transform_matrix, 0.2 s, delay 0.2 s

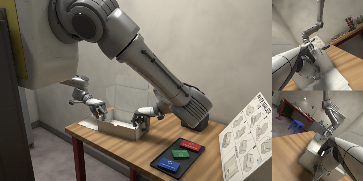R 497 -122 46, -3 27 -96, -9 96 27, 16, tips 15 24 122, 21 57 122, 6 55 77, -11 45 64. L 481 102 36, -10 -53 -85, 0 85 -53, 0, tips 20 -49 119, 18 -64 127, 7 -48 67, -11 -47 60. Base. Camera -362 -635 618, 80 49 -34, 52 -85 1
right matrix: -0.996 -0.085 -0.032 0.497 -0.091 0.959 0.268 -0.122 0.007 0.270 -0.963 0.046; gripper: 0.016; thumb: 0.015 0.024 0.122; index: 0.021 0.057 0.122; middle: 0.006 0.055 0.077; ring: -0.011 0.045 0.064
left matrix: -0.995 -0.003 -0.098 0.481 0.049 0.849 -0.526 0.102 0.085 -0.528 -0.845 0.036; gripper: 0.000; thumb: 0.020 -0.049 0.119; index: 0.018 -0.064 0.127; middle: 0.007 -0.048 0.067; ring: -0.011 -0.047 0.060
base: 0.000 0.000 0.000

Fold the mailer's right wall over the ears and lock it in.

right matrix: -0.997 -0.081 -0.014 0.497 -0.081 0.996 -0.021 -0.130 0.015 -0.020 -1.000 0.045; gripper: 0.014; thumb: 0.016 0.025 0.122; index: 0.021 0.054 0.121; ring: -0.011 0.044 0.065
left matrix: -0.995 0.002 -0.101 0.480 0.055 0.849 -0.526 0.103 0.084 -0.529 -0.845 0.034; thumb: 0.018 -0.066 0.112; index: 0.025 -0.033 0.105; middle: 0.007 -0.048 0.068; ring: -0.012 -0.047 0.060
